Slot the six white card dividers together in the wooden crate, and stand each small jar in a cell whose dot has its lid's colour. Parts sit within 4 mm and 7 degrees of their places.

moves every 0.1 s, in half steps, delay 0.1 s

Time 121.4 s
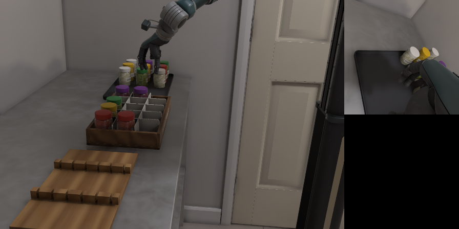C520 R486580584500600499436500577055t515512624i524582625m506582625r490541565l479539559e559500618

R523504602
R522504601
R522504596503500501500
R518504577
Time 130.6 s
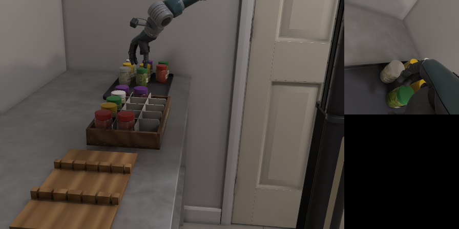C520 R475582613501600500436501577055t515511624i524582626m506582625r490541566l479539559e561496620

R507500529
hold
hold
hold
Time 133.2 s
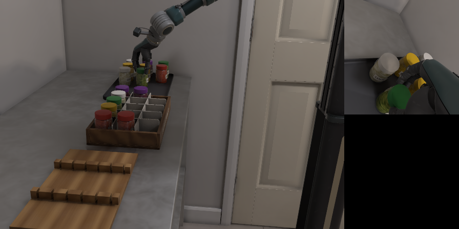C520 R476590621500600500436500577039t515519624i524572625m506574625r491541563l479539556e562498619

R502436499l500500498e510466515
R503410498r500500497l500500498
R502406482
R503422454r500501497l500501498
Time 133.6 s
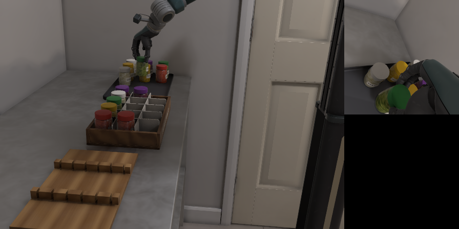C520 R476577621500600500436500577039t515519624i524572625m506574625r490540559l479540554e564493622

R501448427
R502476407
R503492394r500501499l500501499
R505498393e461518481
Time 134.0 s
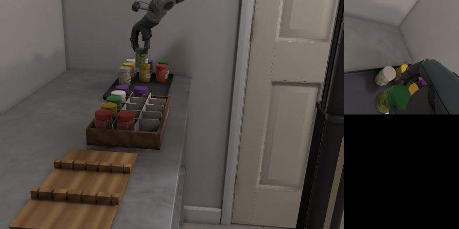C520 R476568605500600500436500577039t515519624i524572625m506574625r490541557l479541552e563491622

R505498393
R503498394r499501499
R505500393
R503498394e450530461
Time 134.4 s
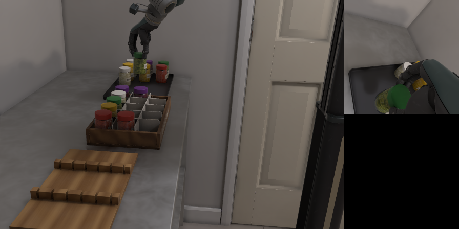C520 R476568579500600500436500577039t515519624i524572625m506574625r490543556l478542551e551498615

R503496394e446526456
R503496394e446526452
R505498393e447528447
R505500393e448530441
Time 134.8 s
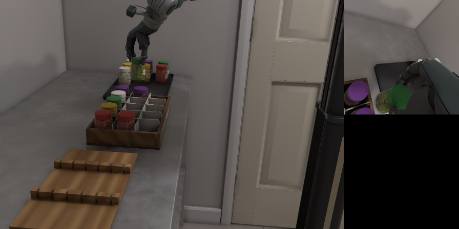C520 R476567557500600500436500577039t515519624i524572625m506574625r489543556l478542551e539504605

R503498394e449528435
R504498396e451528431
R504498396e455526426
R504498396e459524424
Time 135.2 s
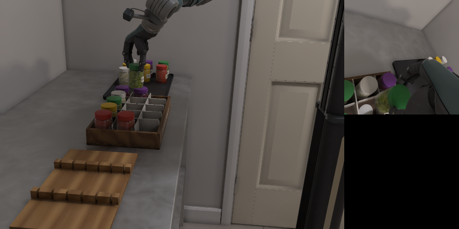C520 R476567537500600501436499577039t515519624i524572625m506574625r489543556l478542551e531509593

R503498408497500499500e466516431
R505498432
R504498459
R504498481
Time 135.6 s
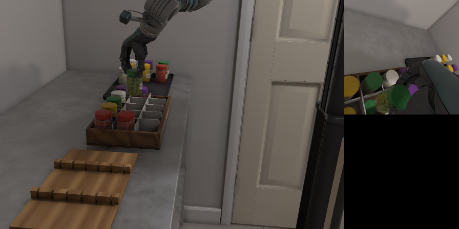C520 R477567519500600500436500577039t515519624i524572625m506574625r489543556l478542551e523513578

hold
hold
R501516504
R501532509502500499500
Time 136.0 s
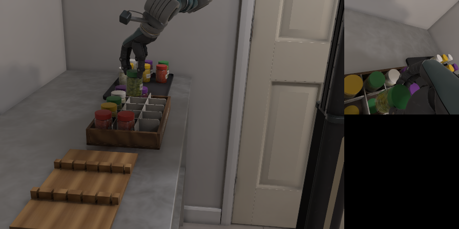C520 R477567519500600499436500577039t515519624i524572625m506574625r489543556l478542551e523514577

R502546506
R500552500
R501558497
R502556499e506516491
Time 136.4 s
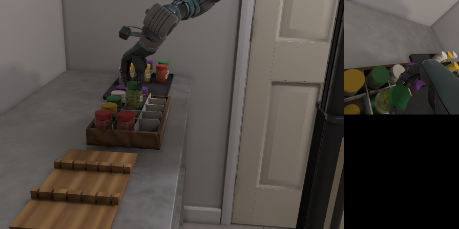C520 R477578520501600500436501577039t515519624i524572625m506574625r489543556l478542551e525517576

R503548498e504512492
R502536499e504510492
R502524499
R502514499
